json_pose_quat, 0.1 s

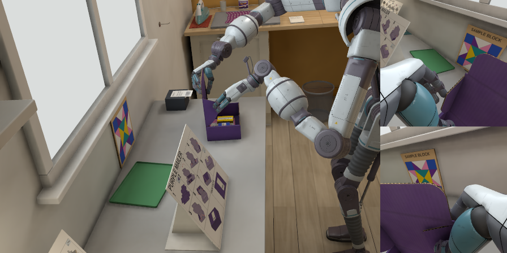R 741 -49 993, -11 68 -73, 99 16 1, 3, tips 21 35 153, 30 58 153, 6 57 152. L 633 122 1006, 59 -36 -72, -50 -87 2, 47, tips 21 -25 153, 30 -94 155, 6 -91 155. Base. Camera 397 1988 1941, 18 -86 -48, -98 -14 -11
{"right": {"position": [0.741, -0.049, 0.993], "rotation": [0.278, -0.600, -0.710, -0.240], "gripper": 0.003, "thumb": [0.021, 0.035, 0.153], "index": [0.030, 0.058, 0.153], "middle": [0.006, 0.057, 0.152]}, "left": {"position": [0.633, 0.122, 1.006], "rotation": [0.104, 0.897, -0.237, 0.359], "gripper": 0.047, "thumb": [0.021, -0.025, 0.153], "index": [0.030, -0.094, 0.155], "middle": [0.006, -0.091, 0.155]}, "base": [0.000, 0.000, 0.000]}

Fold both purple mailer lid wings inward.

{"right": {"position": [0.741, -0.050, 0.992], "rotation": [0.278, -0.600, -0.711, -0.240], "gripper": 0.000, "thumb": [0.020, 0.053, 0.148], "index": [0.030, 0.052, 0.151], "middle": [0.006, 0.055, 0.151]}, "left": {"position": [0.623, 0.152, 1.008], "rotation": [0.112, 0.891, -0.265, 0.350], "index": [0.030, -0.092, 0.155]}}
